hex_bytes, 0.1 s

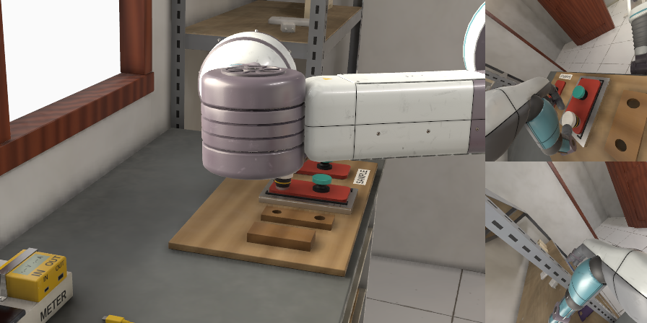R 199 120 1694, -58 39 72, 80 10 59, 119, tips 21 -14 152, 30 130 154, 6 130 155. L 97 456 1304, -18 96 19, -73 -1 -68, 23, tips 24 -28 134, 25 -88 135, 9 -55 93. Camera 535, 1 32 95, 100 -4 0

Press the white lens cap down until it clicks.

800801801800800800000800800800800800800800800800804803803804887801DD780080080080D80E800800800800
